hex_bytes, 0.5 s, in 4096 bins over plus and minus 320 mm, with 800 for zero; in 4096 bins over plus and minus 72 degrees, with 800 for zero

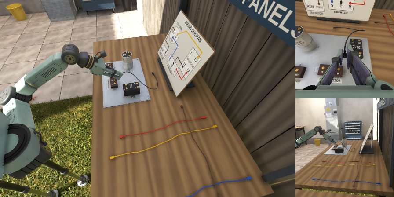R -163 563 609, 73 66 18, 28 -4 -96, 10. Base. Camera 1522, 0 79 62, 100 1 0

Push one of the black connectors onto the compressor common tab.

73170A8547CD7F585FFFF800800800
